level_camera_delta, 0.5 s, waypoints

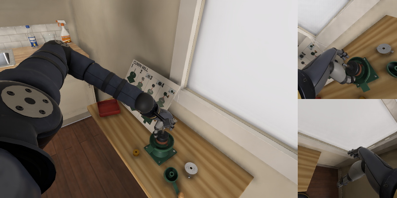R 328 113 125, 0 100 0, 94 0 34, 96, tips 15 -12 123, 21 106 124, 4 106 125, -13 107 122, -28 104 102. L 89 521 479, 0 100 0, -79 0 -62, 68, tips 15 -5 124, 24 -88 125, 7 -88 125, -10 -40 66, -21 -39 59. Camera 661, 3 59 81, 100 -5 0

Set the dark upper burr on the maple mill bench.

R500500500 L500525499500500500501t500500500i500500500m500500500r500500500l500500500
